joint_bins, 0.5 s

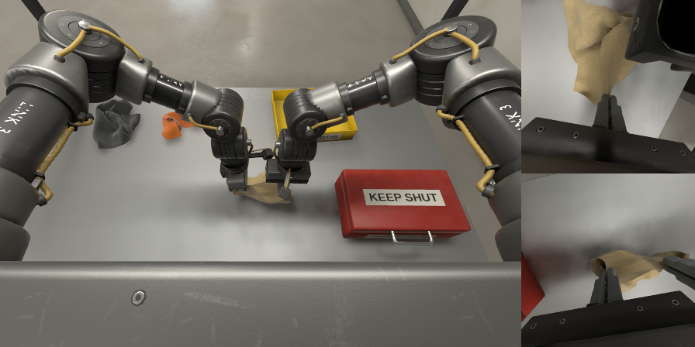R joints 85 9 -118 104 -58 -10 3, 416 -61 98, -4 9 -100, -1 100 9, 2. L joints 86 6 -122 100 -54 -7 92, 428 54 89, -4 -7 -100, -100 0 4, 2. Torso joints 854. Base. Head 0 61. Camera 116 0 732, 48 0 -87, 0 -100 0

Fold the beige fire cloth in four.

111 126 123 128 133 117 128 0 114 127 125 127 131 121 128 0 128 128 128 128 128 128
